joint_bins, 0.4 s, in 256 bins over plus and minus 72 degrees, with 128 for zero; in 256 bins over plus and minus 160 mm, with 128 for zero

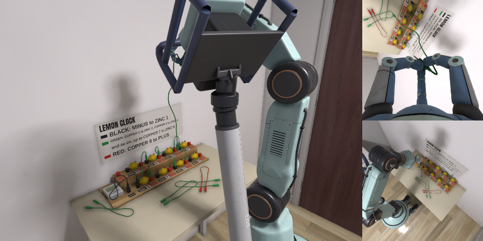R joints -7 -21 64 -3 90 0, 338 24 631, 60 4 -80, 79 8 60, 4, tips 0 -7 126, 11 3 133, -11 3 133. Torso joints 195. Base. Camera -300 563 697, 72 -60 -34, -65 -76 -4

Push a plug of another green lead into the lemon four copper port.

128 128 128 128 128 128 0 128 128 128 128 128 128 128 128 128 128 128 128 128
